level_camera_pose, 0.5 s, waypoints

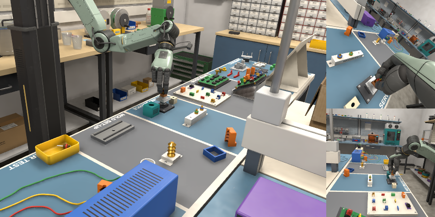R 31 443 1173, -1 100 -5, -23 -5 -97, 5, tips 19 43 148, 31 67 149, 8 66 149, -13 51 68. Camera 1412, 3 41 91, 100 -6 0
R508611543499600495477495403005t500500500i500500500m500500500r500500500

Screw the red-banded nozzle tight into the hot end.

R508611543497600495449494414008t500498500i500501500m500502500r500499501
